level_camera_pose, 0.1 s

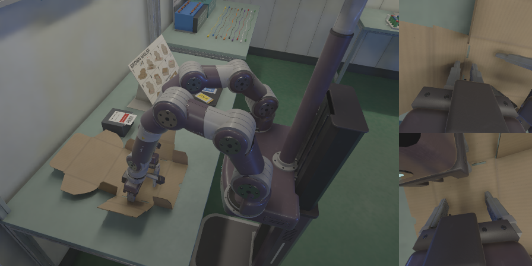R -174 880 652, -10 90 -42, -98 0 22, 88. L -200 863 572, -20 98 4, 23 1 97, 26. Base. Camera 1679, 4 68 74, 100 -6 0
R456720413490590458402500522088 L450716393480598504523501597026 B500500500

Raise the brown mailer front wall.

R457722413490591459402500522088 L455711390489599502523501597033
